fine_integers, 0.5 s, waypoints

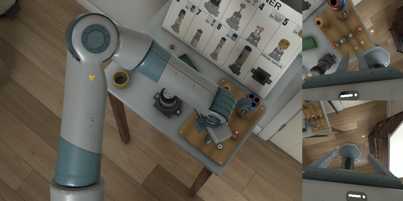R 399 -20 330, 0 0 -100, 0 -100 0, 128. L 494 324 61, 0 1 -100, -7 -100 -1, 30. Camera 202 125 1253, 16 29 -94, 87 -50 -1
39869,-2031,32997,31394,1,-36,12800,49410,32449,6082,-31301,1027,47,3021

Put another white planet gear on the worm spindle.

39866,-2050,33011,31412,0,-22,12800,49632,30486,3604,-31409,1389,11,3021
